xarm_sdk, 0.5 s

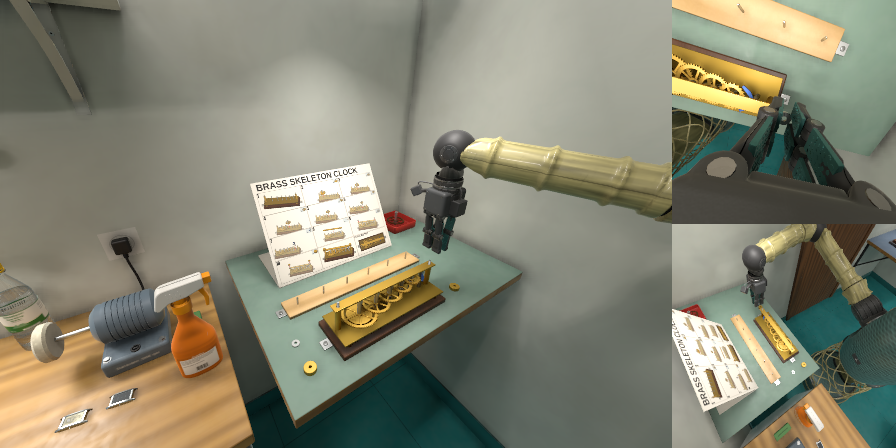R 629 -426 998, 0 0 -100, 29 -96 0, 13. Base. Camera 138 -25 1350, 86 -24 -46, -27 -96 0
arm.set_servo_cartesian([628.6, -425.8, 998.3, 179.8, -0.2, 16.8])
arm.set_gripper_position(100)
base.move(0.0, 0.0, 0.0)

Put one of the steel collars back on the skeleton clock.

arm.set_servo_cartesian([611.1, -404.8, 981.5, 180.1, 0.0, 16.8])
arm.set_gripper_position(66)
base.move(-0.1, 0.0, 0.0)
